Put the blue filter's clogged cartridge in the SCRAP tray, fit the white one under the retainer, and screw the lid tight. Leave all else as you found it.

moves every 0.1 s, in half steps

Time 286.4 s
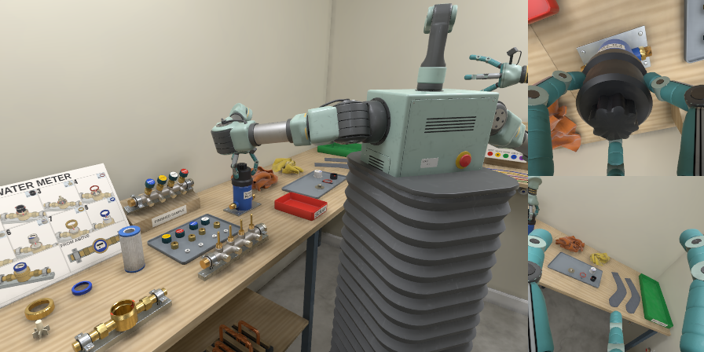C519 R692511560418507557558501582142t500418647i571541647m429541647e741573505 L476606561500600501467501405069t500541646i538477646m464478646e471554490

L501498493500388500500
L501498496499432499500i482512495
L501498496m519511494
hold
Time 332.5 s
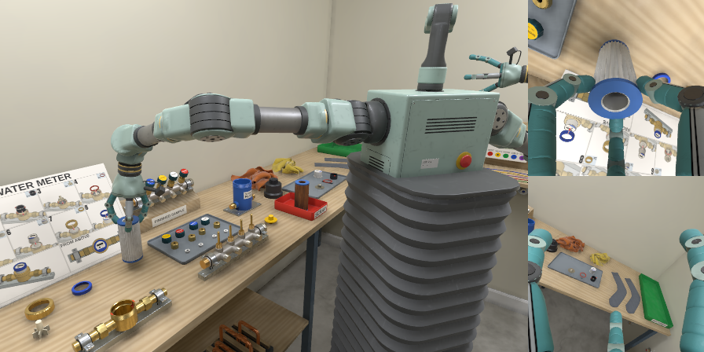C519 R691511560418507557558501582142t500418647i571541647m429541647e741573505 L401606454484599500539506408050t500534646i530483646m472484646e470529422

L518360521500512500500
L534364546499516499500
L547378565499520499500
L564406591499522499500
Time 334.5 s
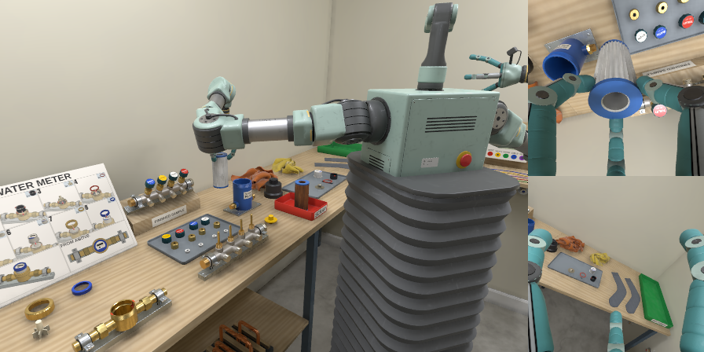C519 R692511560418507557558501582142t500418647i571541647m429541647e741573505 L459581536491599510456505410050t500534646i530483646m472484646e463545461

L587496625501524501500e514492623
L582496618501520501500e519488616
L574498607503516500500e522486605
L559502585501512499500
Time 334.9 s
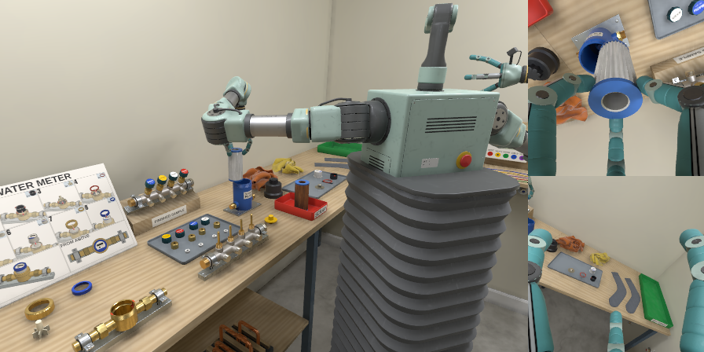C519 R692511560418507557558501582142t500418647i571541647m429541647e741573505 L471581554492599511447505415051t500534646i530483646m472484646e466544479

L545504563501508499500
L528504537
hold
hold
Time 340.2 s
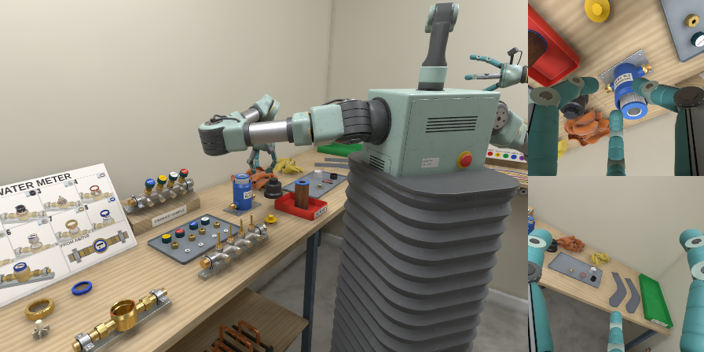C519 R692511560418507557558501582142t500418647i571541647m429541647e741573504 L496596537490599514431503427041t500529646i525485646m475486646e465550470

L569594421475526486500t500496500i497502500m503502500
L551614438478524486500t500497501i498501501m502501501
L534622458482518487500t500500501i499501500m501500500
L521618470487514490500t500493498i490506497m509505497
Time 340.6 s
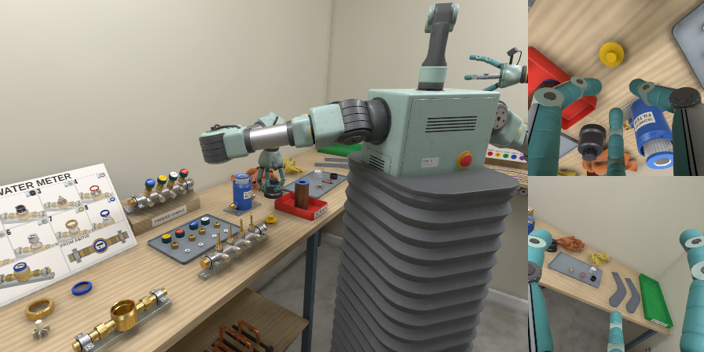C519 R692511560418507557558501582142t500418647i571541647m429541647e741573505 L504612527498600503423500436037t500526647i523487646m477487646e466556467

L511600483492510494500t500499500i498501500m501500500
L506578489t500495498i495503498m505503498
L503548494t500503501i503498502m497498502
Lt500502501
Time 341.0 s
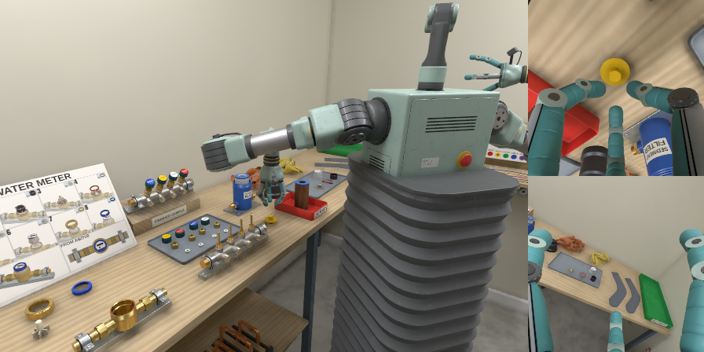C519 R692511560418507557558501582142t500418647i571541647m429541647e741573505 L505624526500600500421500439029t500523646i519489646m481489645e467562467

hold
hold
hold
L499498499
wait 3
L499498499
hold
hold
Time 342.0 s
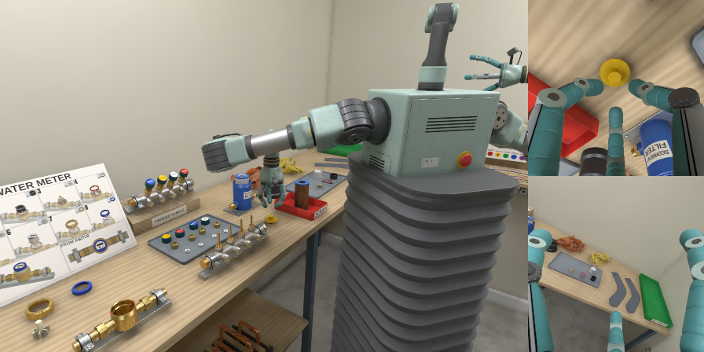C519 R692511560418507557558501582142t500418647i571541647m429541647e741573504 L505625526500600500421500439033t500525647i521488647m479487647e467562467

L499514499
L499532499
L499554499
L499564499
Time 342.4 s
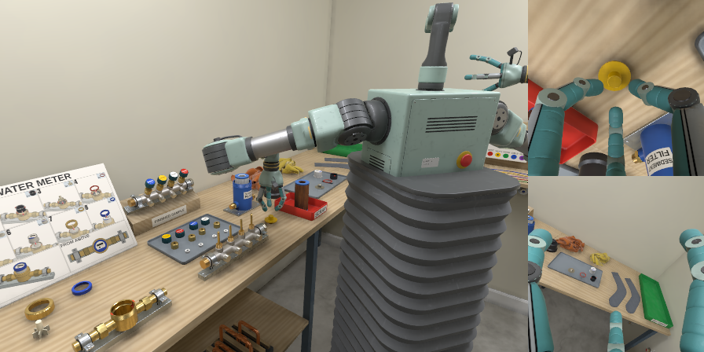C519 R692511560418507557558501582142t500418647i571541647m429541647e741573504 L505630526500600500421500439033t500525647i521488647m479487647e468564467

L500562497
L500552497
L500532497
L500518497
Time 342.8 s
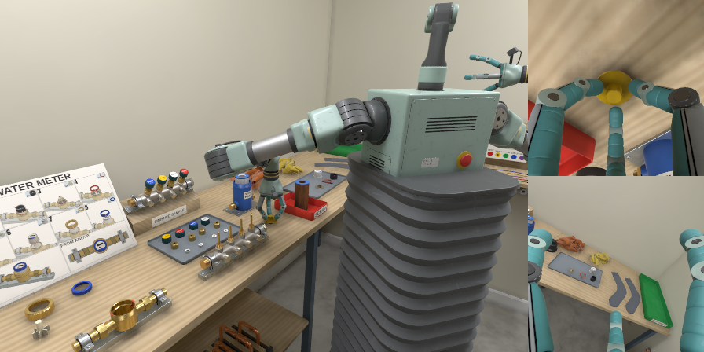C519 R692511560418507557558501582142t500418647i571541647m429541647e741573504 L505638526500600500421500438034t500525647i521488647m479487647e469568466

hold
Lt500496500i496503500m504502500
Lt500491500i493504500m507504500
Lt500495499i494504498m506504498
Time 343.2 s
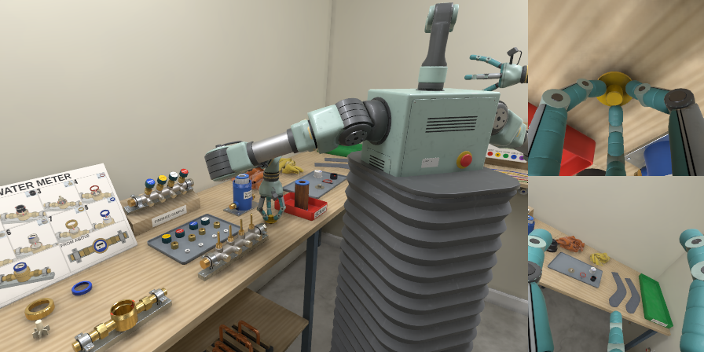C519 R692511560418507557558501582142t500418647i571541647m429541647e741573504 L505639526500600500421500438024t500519647i517490647m483490647e469568466

Lt500497500i497502500m502502500
Lt500496500i496502500m504503500
Lt500494498i494504497m506503497
Lt500498500i498501500m502501500
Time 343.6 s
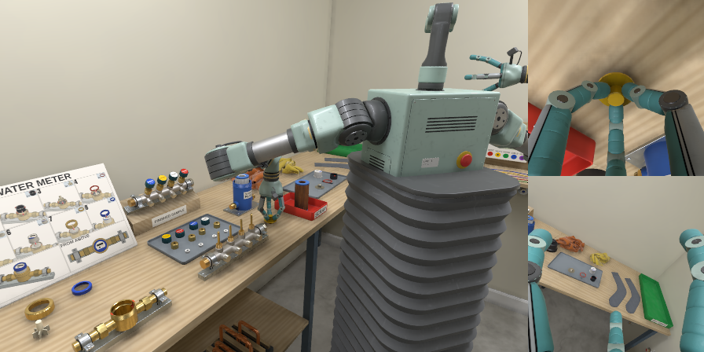C519 R692511560418507557558501582142t500418647i571541647m429541647e741573504 L505639526500600500421500438016t500516646i514492646m486492646e469568466

Lt500497499i495503498m505502498
Lt500491496i488506494m511506494
Lt500486493i481510489m518510490
Lt500486492m518510489
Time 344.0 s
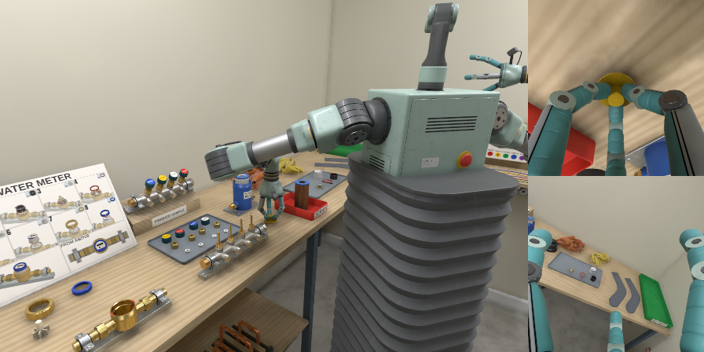C519 R692511560418507557558501582142t500418647i571541647m429541647e741573504 L505639526500600500421500438014t500515646i513493646m487492646e469568466

hold
Lt500487493m517510490
hold
hold
L499480499
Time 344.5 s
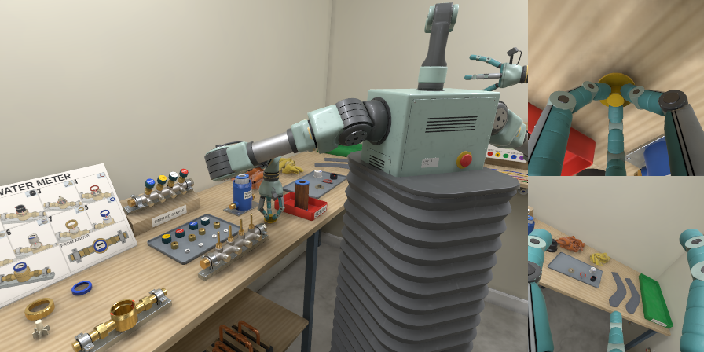C519 R692511560418507557558501582142t500418647i571541647m429541647e741573504 L505639526500600500421500438014t500514645i513493646m487492646e469568466

L499462499e491476506
L499432499500498500500
L499410499500494500500
L494388503500486500500
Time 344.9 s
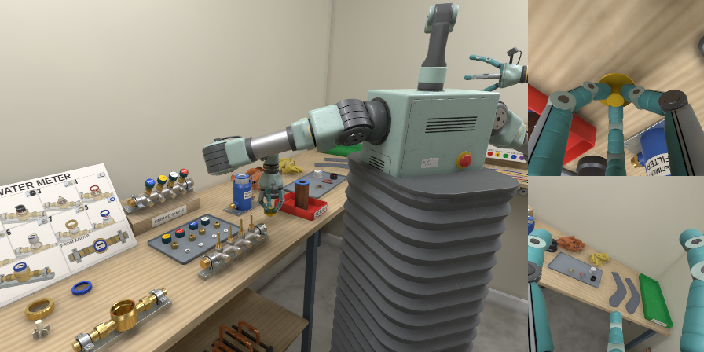C519 R692511560418507557558501582142t500418647i571541647m429541647e741573505 L505629526500600500422500437014t500514645i513493646m487492646e468564467

L491374508500480500500
L481366518500472500500
L473366529500466500500
L460378545499460499500
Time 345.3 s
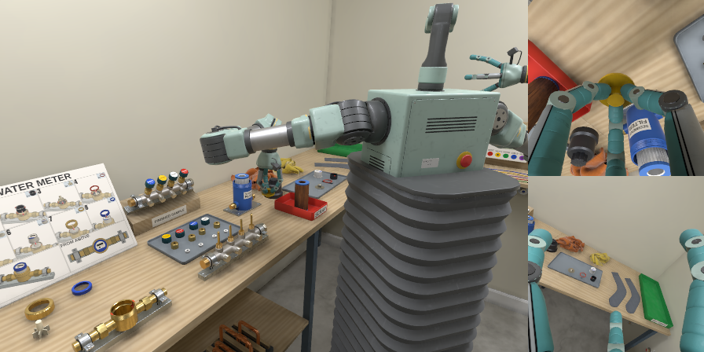C519 R692511560418507557558501582142t500418647i571541647m429541647e741573505 L502610529499600500432500427014t500514645i513492646m487492646e466557469

L447394560500456497500
L433422574500454497500
L421446586500452500500
L413470594500456500500
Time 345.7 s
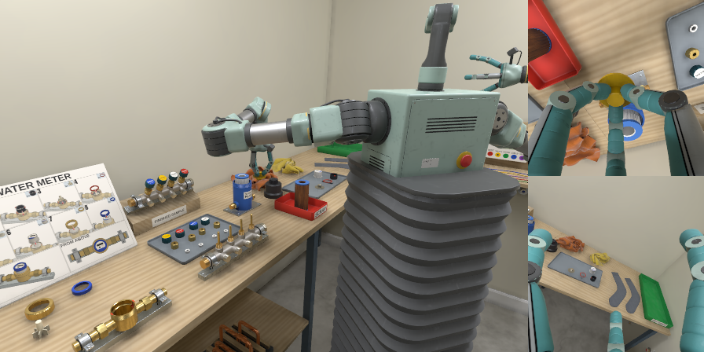C519 R692511560418507557558501582142t500418647i571541647m429541647e741573505 L493598541500600500451500413014t500514645i513492646m487492646e466552475

L411484598501462501500
L414494593501470501500
L424500583501476501500
L439504566501484501500
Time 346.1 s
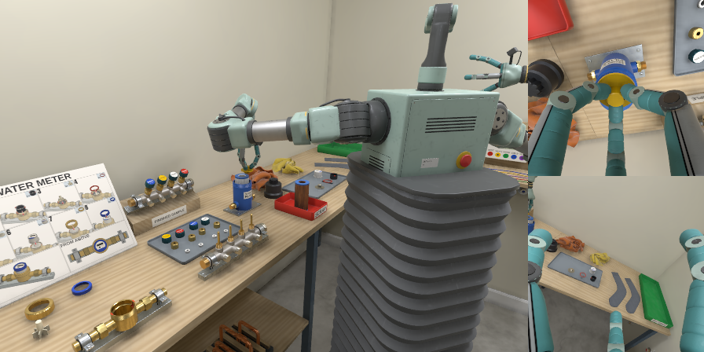C519 R692511560418507557558501582142t500418647i571541647m429541647e741573505 L480597556501600500466500406014t500514645i513492646m487492646e469551486

L454506548501490501500
L471504528501494501500
L484502513
Lt500488494i482510489m516511490
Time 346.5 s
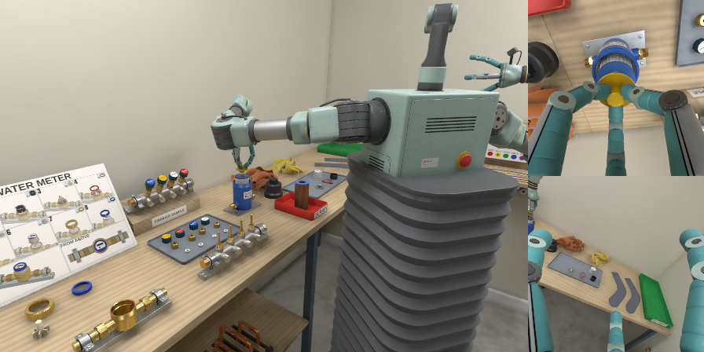C519 R692511560418507557558501582142t500418647i571541647m429541647e741573505 L476598561500600500469500405014t500514645i513492646m487492646e471551491

hold
hold
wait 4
L503498497
hold
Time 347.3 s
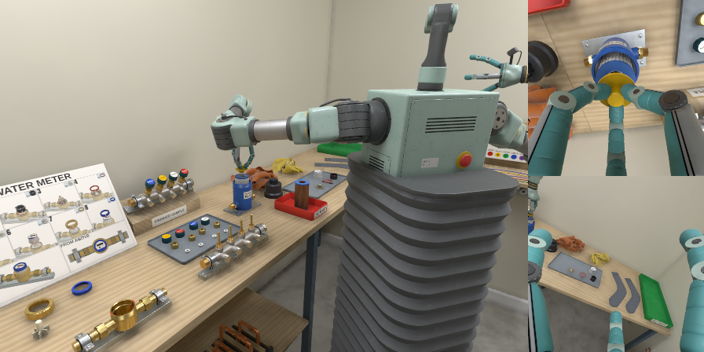C519 R692511560418507557558501582142t500418647i571541647m429541647e741573505 L476598561500600500469500405014t500515646i513493646m487493646e471551491

hold
L500498497
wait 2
L500508497
L500518497
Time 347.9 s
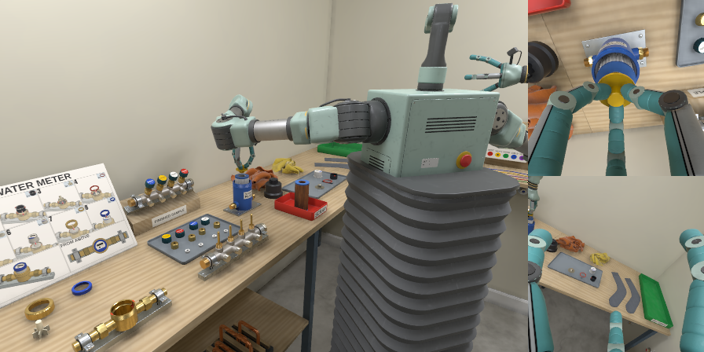C519 R692511560418507557558501582142t500418647i571541647m429541647e741573505 L476599561500600500469500405014t500515646i513493646m487493646e471551491

L500526497
L500526497
L500526497
L500524497
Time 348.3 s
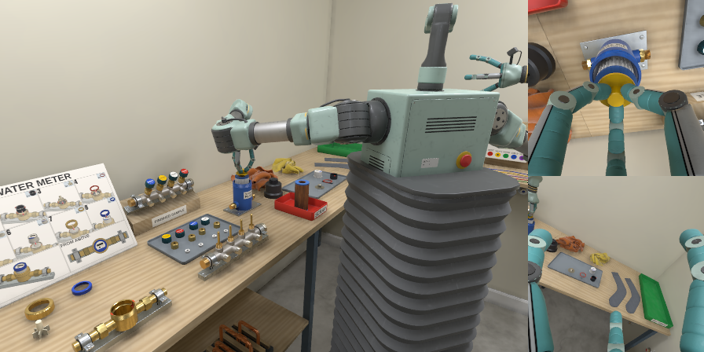C519 R692511560418507557558501582142t500418647i571541647m429541647e741573505 L476603561500600500469500405014t500515646i513493646m487493646e471553490

hold
hold
L500502497
hold
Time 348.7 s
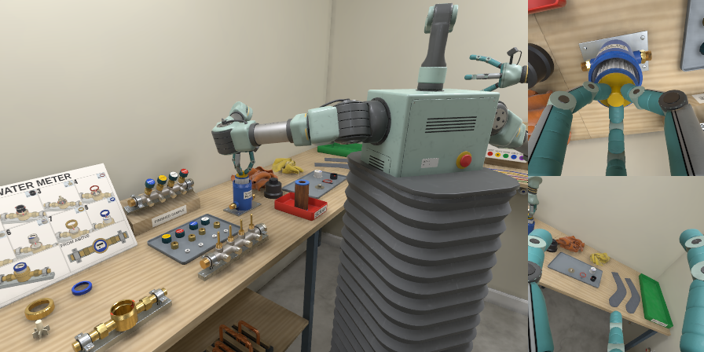C519 R692511560418507557558501582142t500418647i571541647m429541647e741573505 L476605561500600500469500405014t500515646i513493646m487493646e471555490

hold
hold
Lt500490496i487508492m513507493
Lt500497499i495503498m505503498
Lt500501500i501500500m499500500
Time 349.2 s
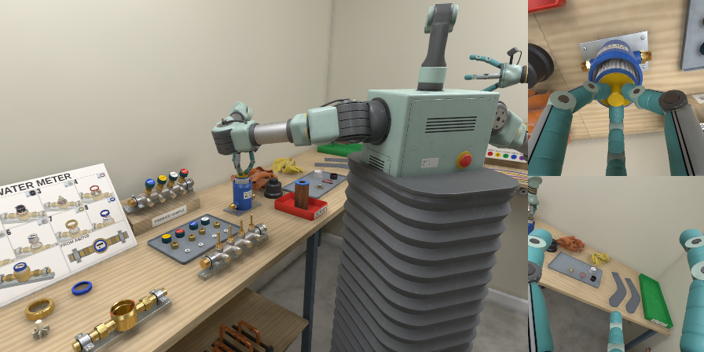C519 R692511560418507557558501582142t500418647i571541647m429541647e741573505 L476605561500600500469500405016t500516646i513492646m486492646e471555490

Lt500502500i502499500m498499500
Lt500503500i503498500m497498500
Lt500504500i503498500m497498500
Lt500506500i506497500m495497500
Li505497500
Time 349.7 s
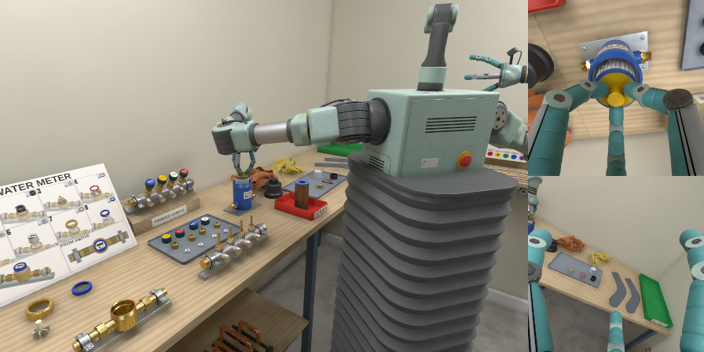C519 R692511560418507557558501582142t500418647i571541647m429541647e741573505 L476605561500600500469500405024t500520646i517490646m482490646e471555490

hold
hold
L500494497t500505500i504497500m496497500
L500478497t500513500i511494500m489493500
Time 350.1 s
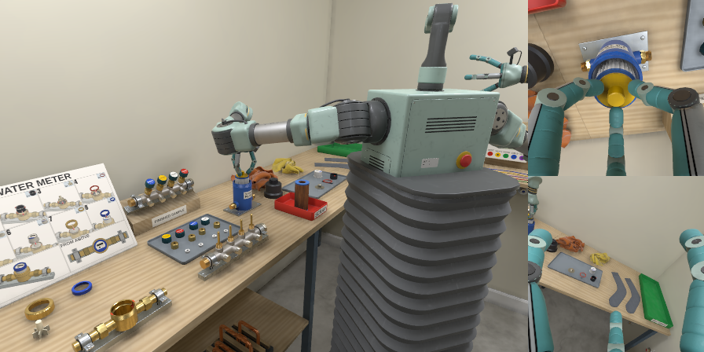C519 R692511560418507557558501582142t500418647i571541647m429541647e741573505 L476605561500600500469500405035t500526646i522487646m478488646e471555490

L503458500t500521500i518490500m482489500
L508438509501500501500t500525500i522487500m478487500
L520424520504502504500i517490500m483490500
L543428544513504507500e510462535
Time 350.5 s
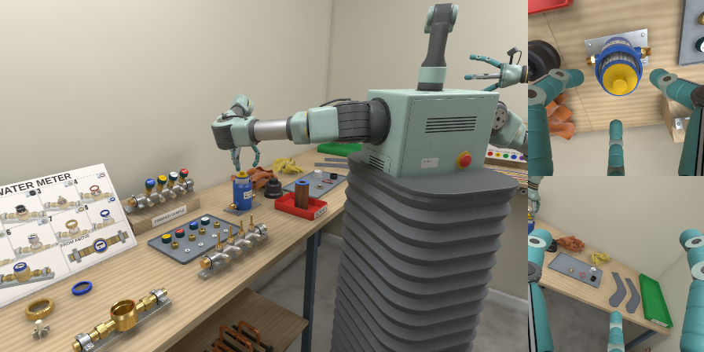C519 R692511560418507557558501582142t500418647i571541647m429541647e741573505 L477596562499600501469501405085t500551646i543475647m457475646e471551492

L569438567521506513500t500504500i505497500m495497500e518472550
L588458587527506516500
L599474601528508514500
L604492608520510509500
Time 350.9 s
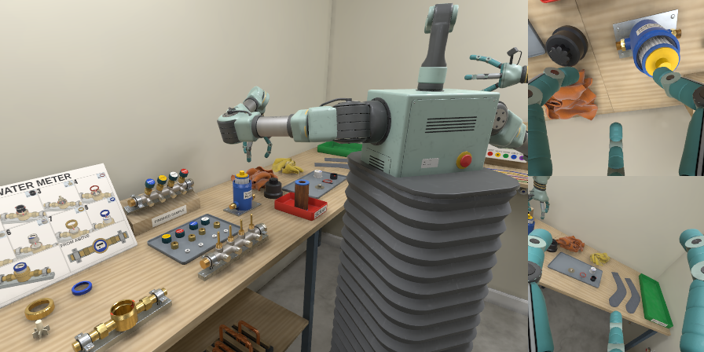C519 R692511560418507557558501582142t500418647i571541647m429541647e741573505 L490590575492599514465510407091t500553646i546473647m454473646e475548500

L605510610508510500500e568506607
L597540604493510493500e582502615
L587566594480508489500
L566588573475508488500
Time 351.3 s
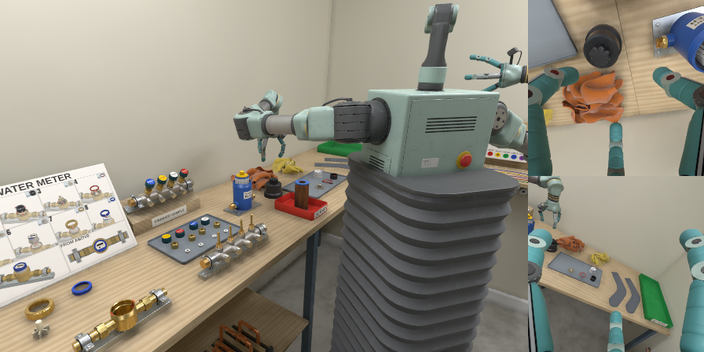C519 R692511560418507557558501582142t500418647i571541647m429541647e741573505 L505596591496599511461508408091t500553646i546473647m454473646e486549516

L546598550475506488500
L524594527482504493500
L511576511
L504548501496502499500
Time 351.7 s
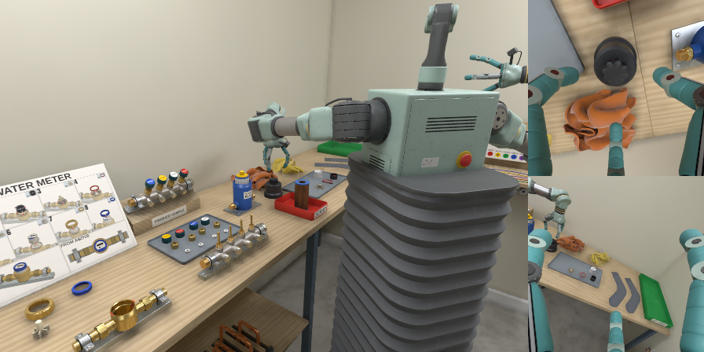C519 R692511560418507557558501582142t500418647i571541647m429541647e741573505 L510610596500600500459500409091t500553646i546473647m454473646e497553526

L500524497
hold
hold
hold
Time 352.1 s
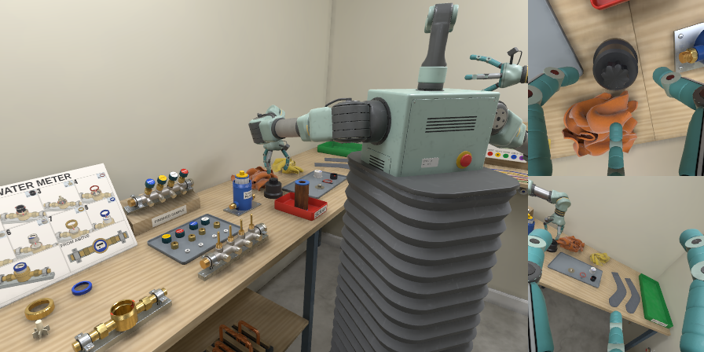C519 R692511560418507557558501582142t500418647i571541647m429541647e741573504 L510612596500600500459500409091t500553646i546473647m454473646e498555526

hold
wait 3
L496498496
hold
hold
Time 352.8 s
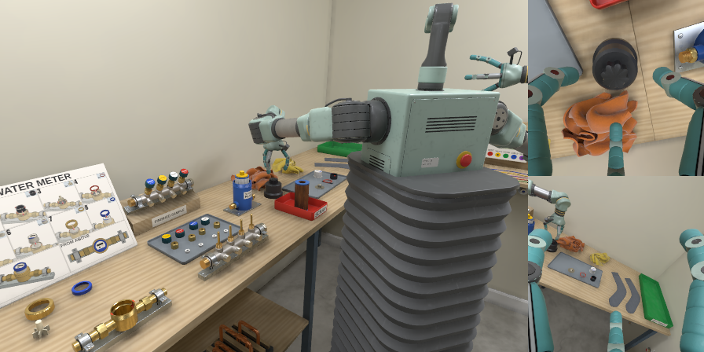C519 R692511560418507557558501582142t500418647i571541647m429541647e741573505 L510612596500600500459500409091t500553646i546473647m454473646e498555526

L499516496
L499536496
L499566496
L499586496
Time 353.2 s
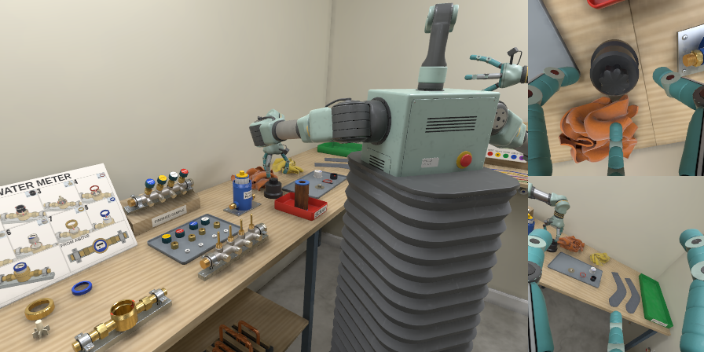C519 R692511560418507557558501582142t500418647i571541647m429541647e741573505 L510618596500600500459500409091t500553646i546473647m454473646e498557526

L500594497
L500590497e525542506
L500574497
L499558496
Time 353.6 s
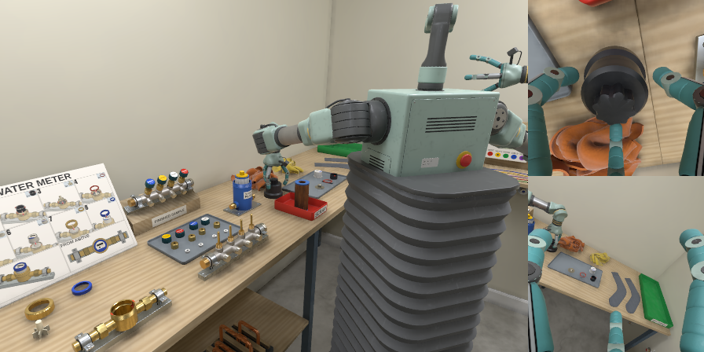C519 R692511560418507557558501582142t500418647i571541647m429541647e741573505 L510632596500600500459500409091t500553646i546473647m454473646e502564526

L499536496
hold
hold
Lt500496500i496502500m504502500
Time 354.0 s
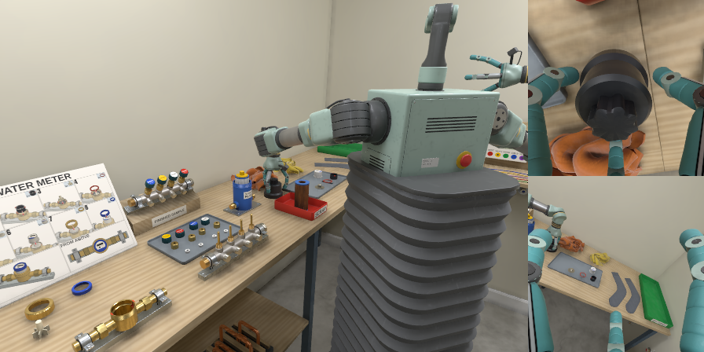C519 R692511560418507557558501582142t500418647i571541647m429541647e741573505 L510635596500600500459500409091t500553646i546473647m454473646e503566526

Lt500488500i490506500m511506500
Lt500488500i490506500
Lt500488500i490506500m510506500
Lt500499499i496502499m503502499
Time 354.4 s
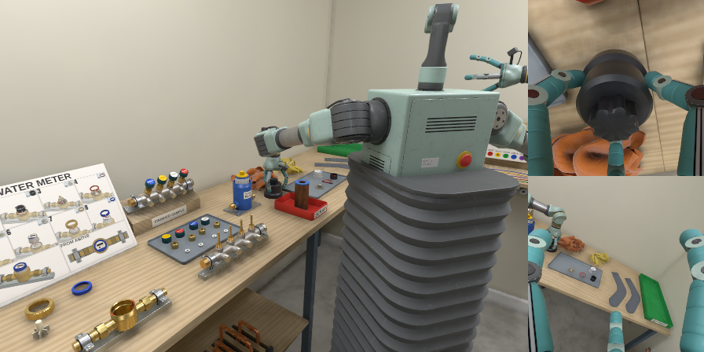C519 R692511560418507557558501582142t500418647i571541647m429541647e741573505 L510635596500600500459500409073t500543647i540477647m461477647e503566526

Lt500488497i481510495m518510495
Lt500476493i468519488m532518488
Lt500470490i462522483m538521483
Li463521484
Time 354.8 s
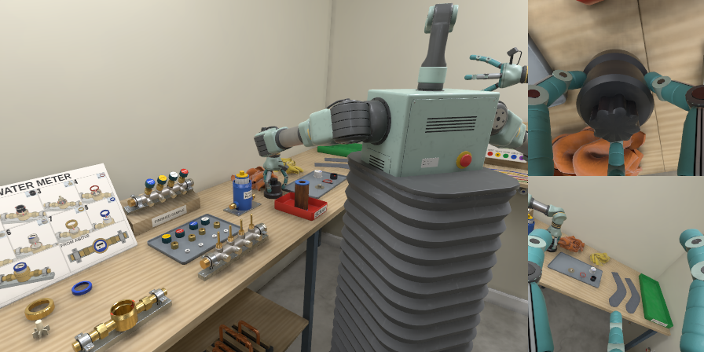C519 R692511560418507557558501582142t500418647i571541647m429541647e741573505 L510635596500600500459500409070t500542646i538478646m462479646e503566526

Lm537520484
hold
Lt500472491
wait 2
L497478497
L499456496
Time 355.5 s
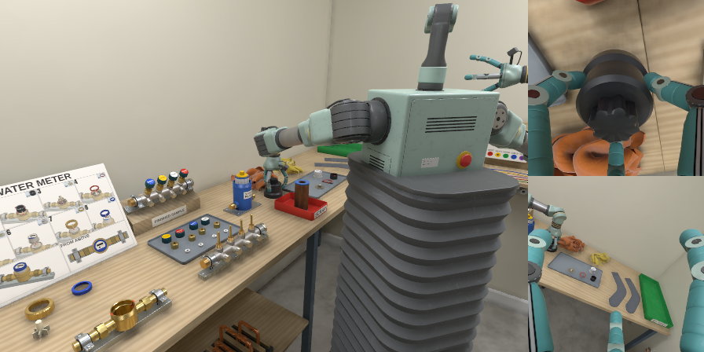C519 R692511560418507557558501582142t500418647i571541647m429541647e741573505 L510634596500600500459500409070t500542646i538478646m462479646e503566526

L499424496500498500500
L497400494500494500500
L493374493500490500500
L489360486500486500500
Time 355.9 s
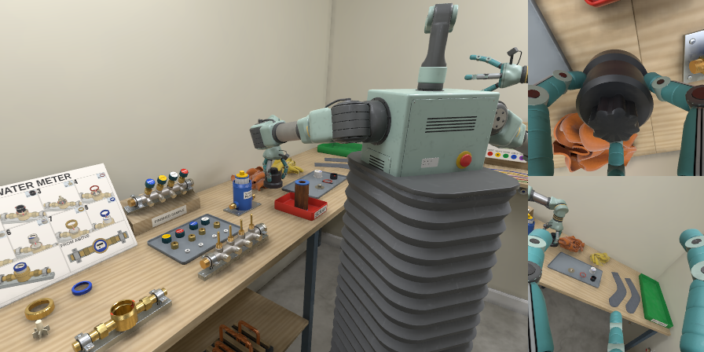C519 R692511560418507557558501582142t500418647i571541647m429541647e741573505 L509620596500600500461500408070t500542646i538478646m462479646e499560525

L480352477499482499500
L472352466499480499500
L457362450499476499500m538519484
L443378433500472500500
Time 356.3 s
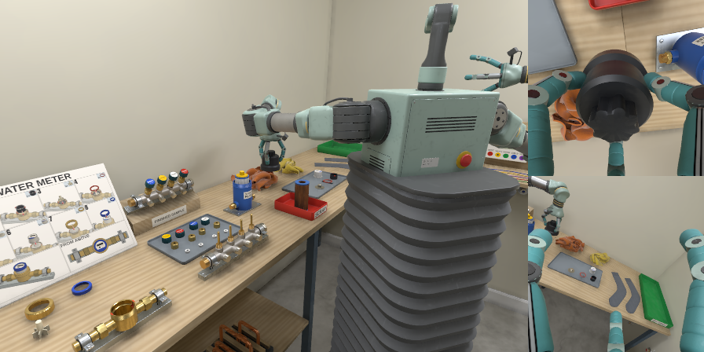C519 R692511560418507557558501582142t500418647i571541647m429541647e741573505 L505599591500600500471500404070t500542646i538478646m462478646e492547523

L424406414500470500500
L410436400500470500500
L402462392500474500500
L401482387499478499500
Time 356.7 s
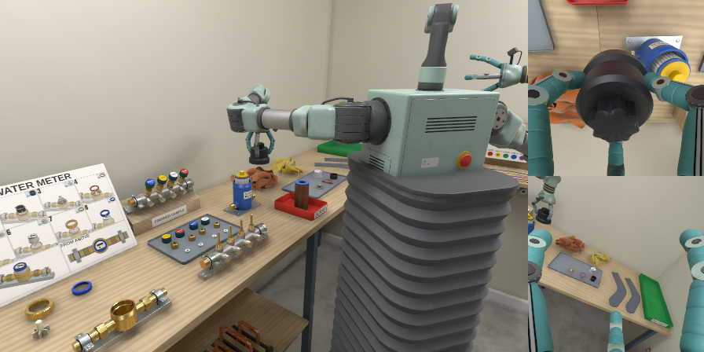C519 R692511560418507557558501582142t500418647i571541647m429541647e741573505 L492589577499600500486500401070t500542646i538478646m463478646e481541510

L405494392499482499500
L415500402499486499500
L430504420500490500500
L448506442
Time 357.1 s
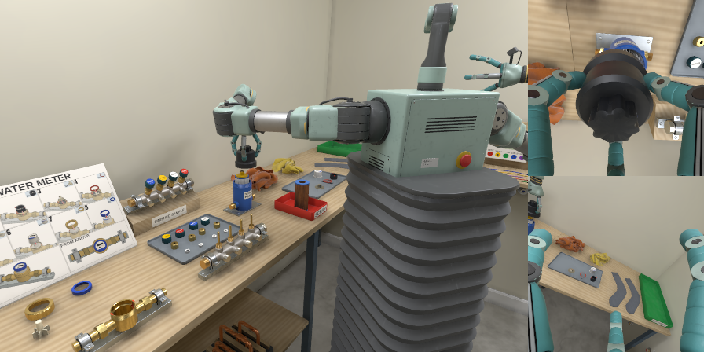C519 R692511560418507557558501582142t500418647i571541647m429541647e741573505 L479589563500600500494500400070t500542646i538478646m463478646e472541495

L466506463500496500500
L483502480
hold
hold
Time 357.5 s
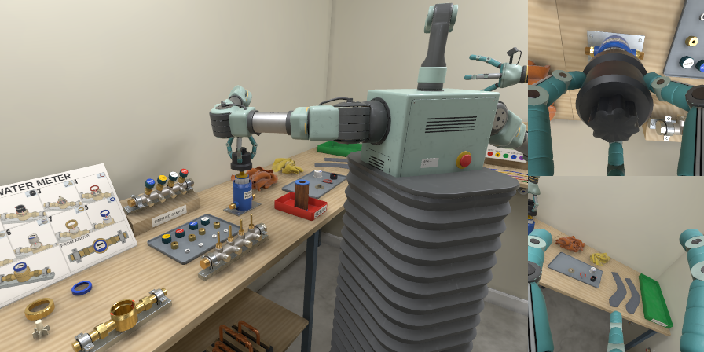C519 R692511560418507557558501582142t500418647i571541647m429541647e741573505 L475590560500600500495500400070t500542646i538478646m463478646e470542491

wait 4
L501498499
hold
hold
L503514497
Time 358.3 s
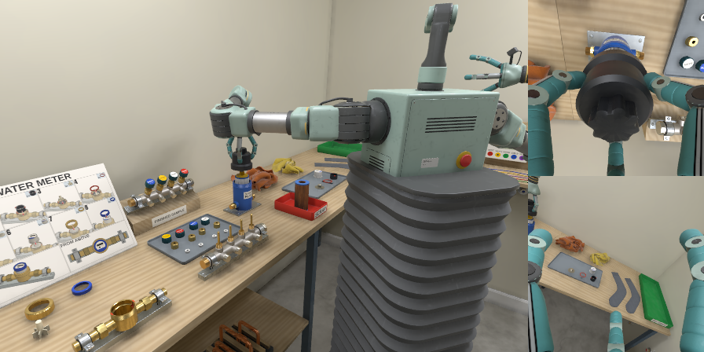C519 R692511560418507557558501582142t500418647i571541647m429541647e741573505 L476590560500600500495500400070t500542646i538478646m463478646e470542491

L503532497
L503554497
L500568497
L500570497
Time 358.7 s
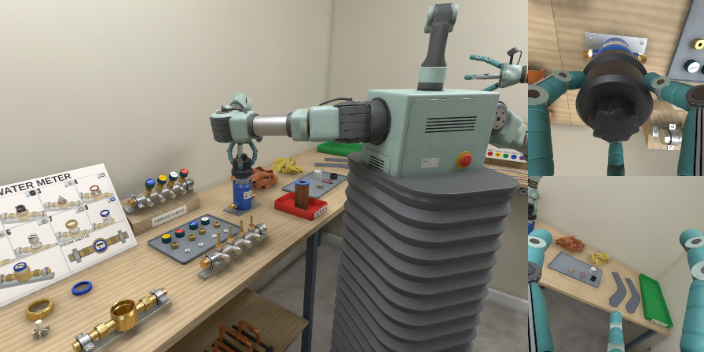C519 R692511560418507557558501582142t500418647i571541647m429541647e741573505 L476598560500600500495500400070t500542646i538478646m463478646e470545490

L500562497
L500548497
L500536497
L500522497
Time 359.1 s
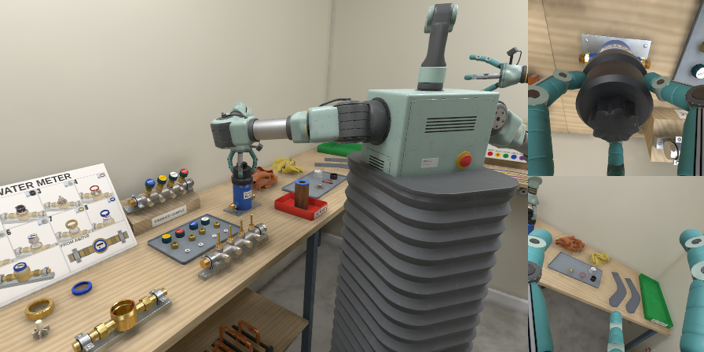C519 R692511560418507557558501582142t500418647i571541647m429541647e741573505 L476606560500600500495500400070t500542646i538478646m462478646e470550490

hold
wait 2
R499498499
hold
Lt500475492i465520485m536518485
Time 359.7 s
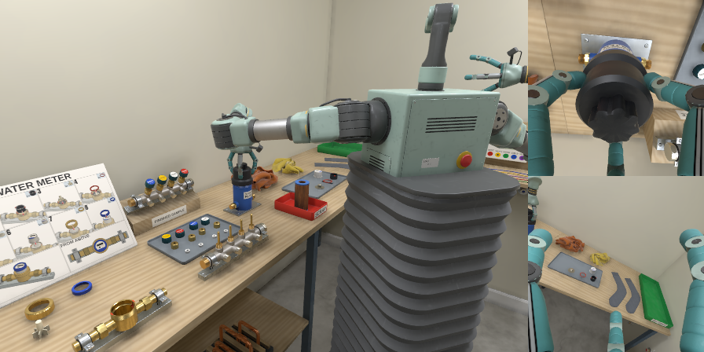C519 R692511560418507557558501582142t500418647i571541647m429541647e741573505 L476606561500600500495500400070t500542646i538478646m462478646e470551490

L501502496500504500500t500477494i468518488m532516488
L501502496500514500500t500480495i470516490m530515490
L501502496500552500500t500481495i472515491m528514491
L501504496500592500500t500482496i474515492m527513492
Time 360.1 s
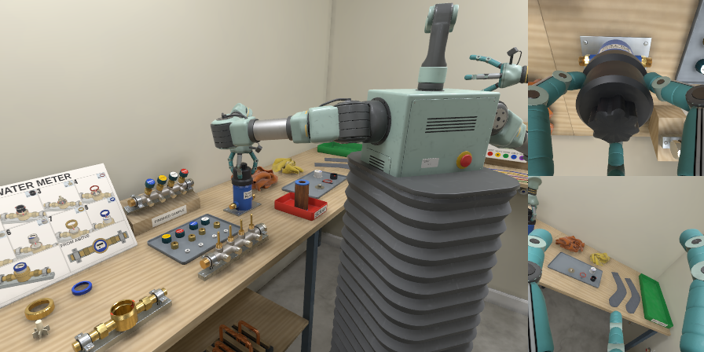C519 R692511560418507557558501582142t500418647i571541647m429541647e741573505 L476606561500600500483500401070t500542646i538477646m462478646e470550490

L500504497500624500500t500483496i475515492m527512492
L501504496499640501500
L501504496499646501500m526512492
L501504496497650500500
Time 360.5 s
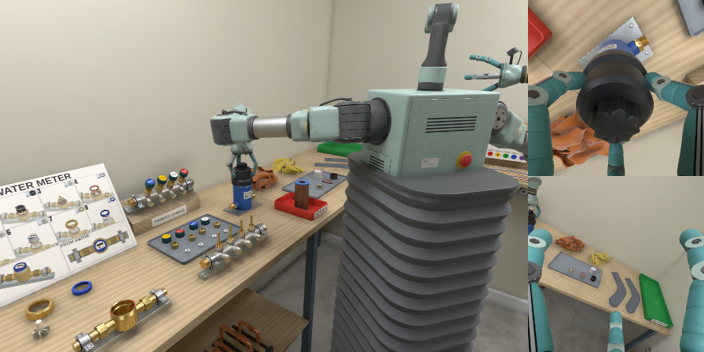C519 R692511560418507557558501582142t500418647i571541647m429541647e741573505 L476606561499600501424500435071t500542646i538477646m462478646e470548490

L501504496497650500500
L501504496499652499500
L503504494500652500500
L501504493500652500500
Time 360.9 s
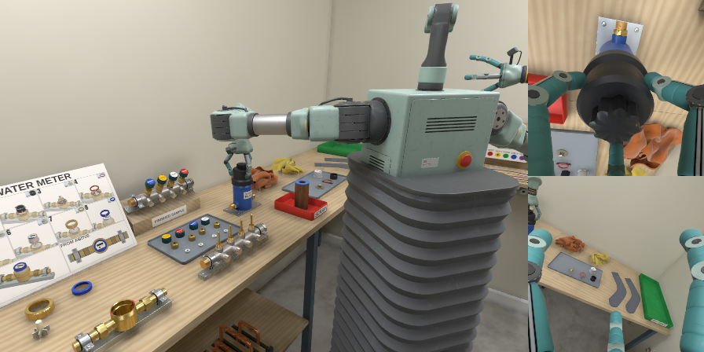C519 R692511560418507557558501582142t500418647i571541647m429541647e741573505 L476606561500600501400500507071t500542646i538478646m462479646e470545490

L501504493499650501500m528511492
L501504493497650500500
L501504493497650500500
L501504493497650500500t500481495
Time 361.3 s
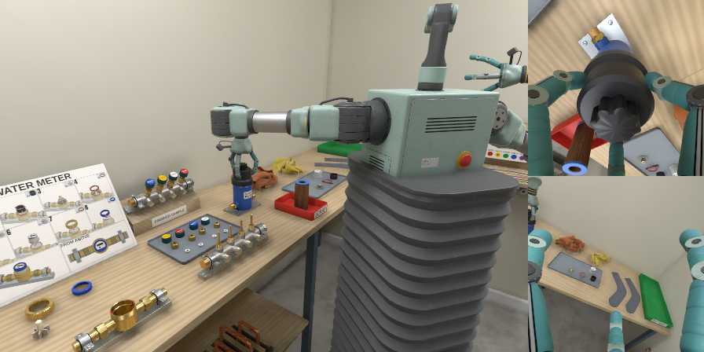C519 R692511560418507557558501582142t500418647i571541647m429541647e741573505 L476607561500600500433500575071t500543646i538478646m462479646e470542490

L501504493500652500500
L501504493500652500500t500480495i474515491m529512491
L499504493500652500500
L499504493499650501500
